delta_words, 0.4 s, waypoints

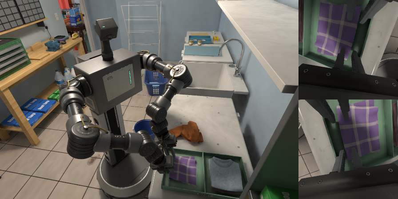R 67 821 514, 40 91 12, 91 -37 -19, 18. L 85 821 603, 31 91 -28, -91 36 19, 19. Base. Camera 1713, -3 58 81, 100 4 0

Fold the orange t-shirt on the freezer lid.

R left 3 up 46 tipleft 7 open 11 L left 2 up 47 away 8 tipaway 3 ccw 1 tipleft 6 open 11 B500500500
